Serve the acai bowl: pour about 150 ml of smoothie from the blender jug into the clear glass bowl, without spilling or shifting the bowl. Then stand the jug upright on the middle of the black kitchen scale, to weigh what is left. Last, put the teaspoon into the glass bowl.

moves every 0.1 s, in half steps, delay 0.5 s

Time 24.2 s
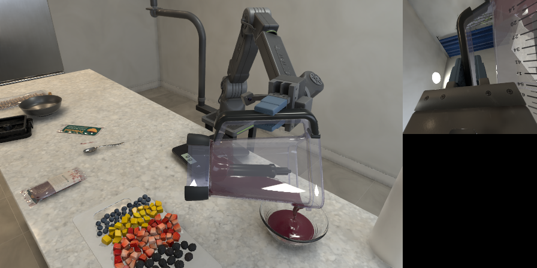C529 R526554360435505424509600500022

R460496503499500481500
R464492503499500481500
R467490502499500481500
R467488502498502483500
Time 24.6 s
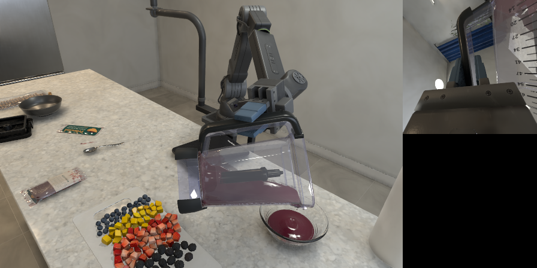C529 R517558361437515424524597499022

R467490502498502483500
R470490501497500480500
R470490504498500478500
R470488509498500478500
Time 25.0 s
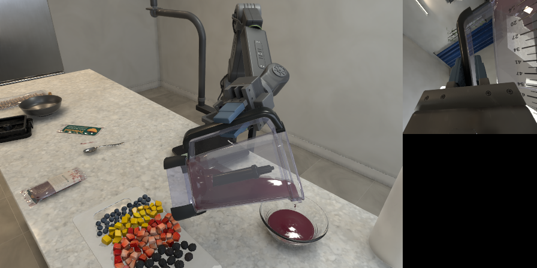C529 R508559361440524424539592499022

R469484519497502477500
R468478533497502477500
R468474546497502476500
R467472555498502474500
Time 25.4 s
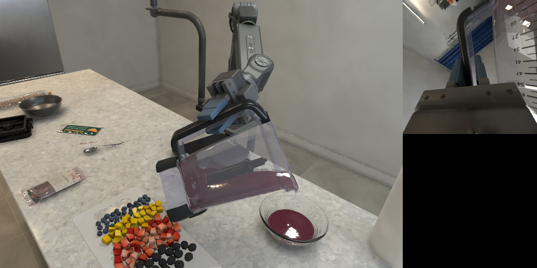C529 R501557362444532424551586498022

R469472556496504475500
R473478553497504477500
R475482550497504477500
R478484552497502477500
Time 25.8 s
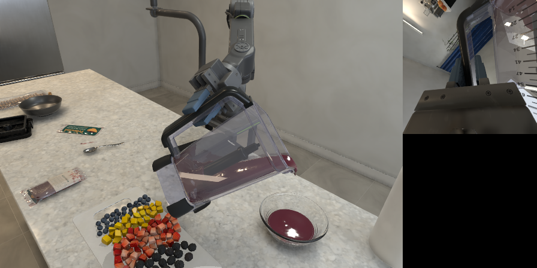C529 R494555366449540424564577497022

R479486550497502477500
R482492549497504477500
R483496550497504477500
R484498553497502477500
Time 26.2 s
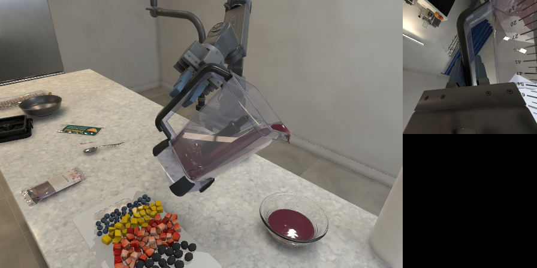C529 R488550377455547424576565495022

R485502556497502477500
R487508557497504476500
R488514559497504476500
R489518560497504476500
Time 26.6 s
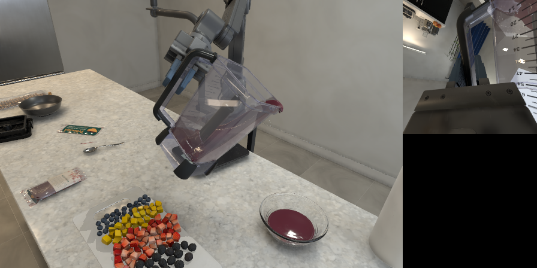C529 R483548388462552424585553494022

R490522563497504476500
R492528564498504474500
R493536567498502471500
R494542568498504471500
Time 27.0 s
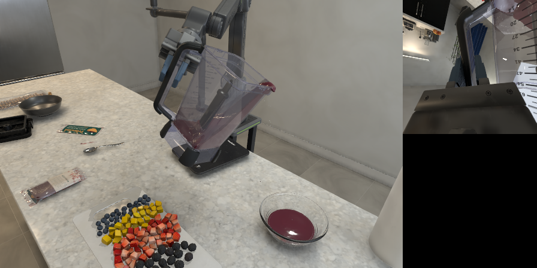C529 R480550400468556423591541492022

R500546571497504473500
R502554574497504473500
R503560577497504473500
R506564576497504473500
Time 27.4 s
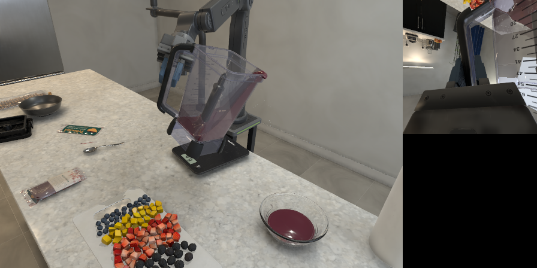C529 R477555414475559423596527490022

R509562569497502476500
R508558559498502478500
R506550542498502483500
R505542524499502486500
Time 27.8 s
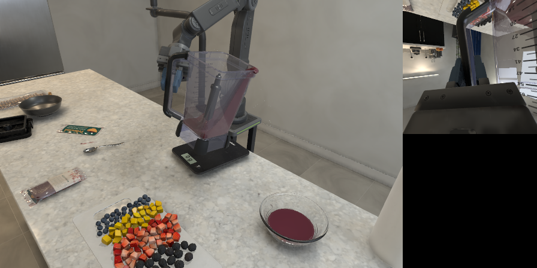C529 R477566429483561422598512488022

R503534511
R503524504
R503516502
R502512501499500490500
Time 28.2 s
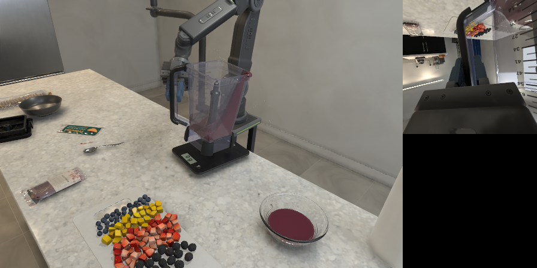C529 R478580444488561422599501486022

R502508501
R502504501
R502502501499500497500
hold
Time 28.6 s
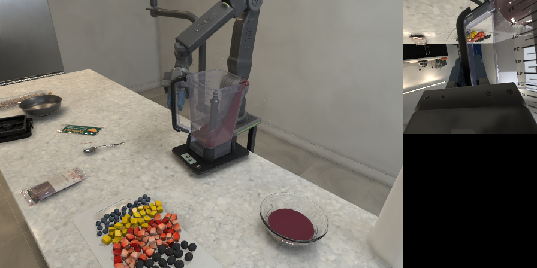C529 R478588447489561422599499485022

hold
hold
hold
hold
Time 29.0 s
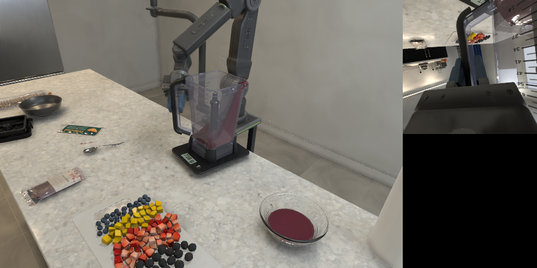C529 R478590447491561421599495485022

hold
hold
hold
hold
